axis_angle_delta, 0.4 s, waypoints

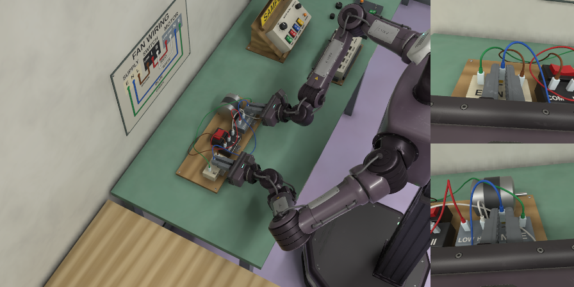R 592 -27 77, 94 0 -35, 0 -100 0, 8. L 594 228 70, 99 0 -17, 0 -100 0, 8. Base. Camera 88 1097 1667, 28 -48 -83, -88 -48 -2

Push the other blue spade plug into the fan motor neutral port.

right position: 0.0 0.0 0.0; gripper: 0.0
left position: -0.1 0.1 -1.3; rotation: 0.68 0.74 0.01 0.9; gripper: 0.0
base: 0.0 0.0 0.0
